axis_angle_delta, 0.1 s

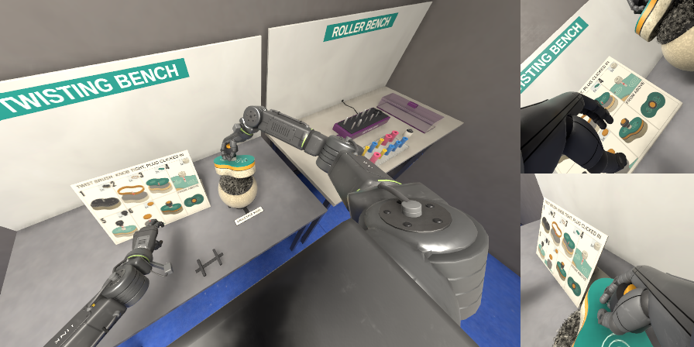R 582 -175 285, -38 44 -81, 91 33 -25, 8, tips 12 35 102, 18 55 103, 3 57 103, -10 60 100, -23 65 92. L 469 149 191, 43 -7 -90, -84 32 -43, 41, tips 12 -12 104, 20 -66 106, 5 -67 105, -8 -34 55, -18 -33 50. Base. Head -31 52. Camera 119 -39 789, 52 -32 -79, -52 -85 0

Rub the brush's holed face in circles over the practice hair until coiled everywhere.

right position: 0.0 0.0 0.0; rotation: 0.75 0.64 -0.18 0.3; gripper: 0.0; thumb: 0.1 2.6 -1.4; index: 0.0 -0.1 0.0; middle: 0.0 -0.8 -0.1; ring: 0.1 -0.4 -0.1; little: 0.0 0.0 0.0
left position: 0.0 0.0 0.0; gripper: 4.2; index: 0.0 0.0 0.0; middle: -0.1 0.0 0.0; ring: 0.0 0.0 0.0; little: 0.0 0.0 -0.1
head: 0.1 0.0
